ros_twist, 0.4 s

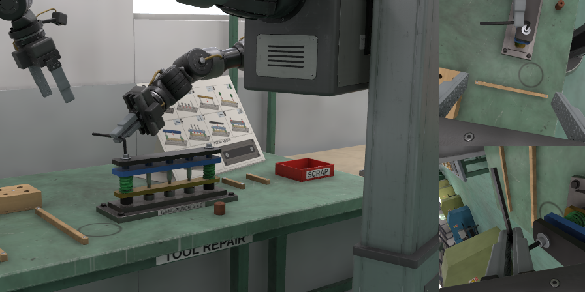R 522 93 1039, 6 86 -50, -6 -50 -87, 5. L 562 232 1144, -13 -39 -91, -95 32 0, 110. Base. Camera -500 1135 1293, 57 -80 -19, -81 -58 1

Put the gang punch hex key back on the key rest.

right_twist: {linear: {x: 0.000, y: -0.003, z: 0.029}, angular: {x: -0.01, y: -0.01, z: 0.01}}
right_gripper: {position: 0.000}
left_twist: {linear: {x: 0.000, y: 0.000, z: 0.000}, angular: {x: 0.00, y: 0.00, z: 0.00}}
left_gripper: {position: 0.110}
cmd_vel: {linear: {x: 0.000, y: 0.000}, angular: {z: 0.000}}
